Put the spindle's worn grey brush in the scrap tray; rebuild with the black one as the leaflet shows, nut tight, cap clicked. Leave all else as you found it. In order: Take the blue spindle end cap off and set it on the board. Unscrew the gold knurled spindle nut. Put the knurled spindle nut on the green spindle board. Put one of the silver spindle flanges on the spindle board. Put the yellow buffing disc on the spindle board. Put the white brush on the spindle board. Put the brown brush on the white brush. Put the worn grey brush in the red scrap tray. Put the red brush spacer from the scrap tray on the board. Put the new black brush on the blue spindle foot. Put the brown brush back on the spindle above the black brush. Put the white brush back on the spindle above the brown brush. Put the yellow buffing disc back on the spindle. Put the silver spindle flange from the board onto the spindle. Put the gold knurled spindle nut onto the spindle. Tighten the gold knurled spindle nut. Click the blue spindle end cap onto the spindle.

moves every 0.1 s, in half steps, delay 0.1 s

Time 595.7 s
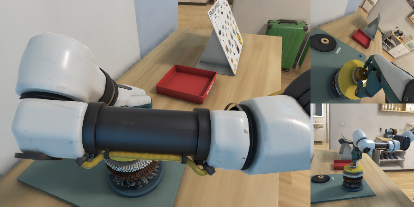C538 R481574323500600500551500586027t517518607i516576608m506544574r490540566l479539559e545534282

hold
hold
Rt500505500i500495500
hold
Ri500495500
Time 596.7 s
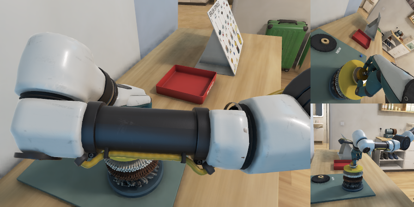C538 R480574323500600500550500587022t516520607i517570608m506544574r490540566l478539559e546534282

R503496499500414500500t500507498i501492497m500500497r500500497
R503496499502400501500t501509498i502490497m500500497r500500497l501500498
R503496499502392501500m500500497l501500498
R503496499502388501500m500500497r500500497l500500498
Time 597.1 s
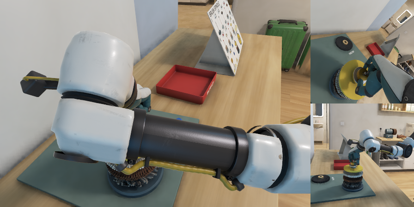C538 R480574324500600499495501600019t517522606i517570607m506544570r490540563l479539556e557549282

R500496500500388500500m500500497r500500497l500500498
R500498500500390500500
R501498498500390500500t499509497m500500497r500501497l500501498
R499498497500390500500
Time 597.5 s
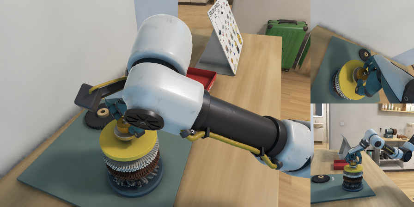C538 R480574324500600500425500566019t518523607i517570608m506544566r490540559l479539553e569559292

R499498497500388500500
R499498497497390501500m500501498r500501499l500501499
R499498497498388499500
R501498498498390499500
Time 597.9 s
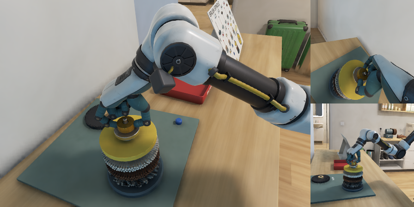C538 R480574324500600501400500493019t517523607i517570608m506544564r490541557l479540552e574557309

R501498498498392499500i501489496r499501499l500501499
R501498498498398499500
R501498498498408499500
R502498496498426499500
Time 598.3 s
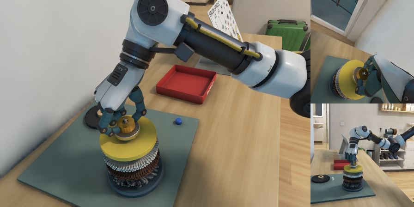C538 R479574324500600501433501426020t518523607i517570608m506545562r490542556l478542551e565545317

R502498496498444499500
R501498498498456499500
R501498498499460497500
R502498496501458498500
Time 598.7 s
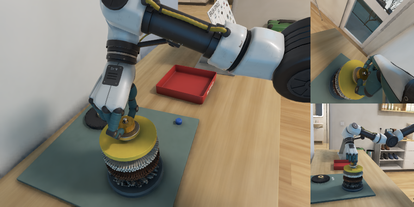C538 R479574323499600500471500404020t518523606i517570608m506545562r490542556l478542551e554533314

R504496497501470498500
hold
hold
hold
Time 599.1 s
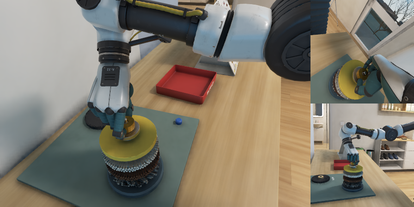C538 R479574323499600500491500400020t519523606i517570608m506545562r490542556l478542551e547522311

Rt498506498i501493497r500501500
Rt499501500i500498500r500501500
Rt500498500i500501500r500499500
R504496497498504499500t500496500i500504500r500499500
R504498497498518499500t497494501i499506500m500500501r500499501l500500501
R504496500501534498500t498495500i499506500m500499505r500499504l500498504
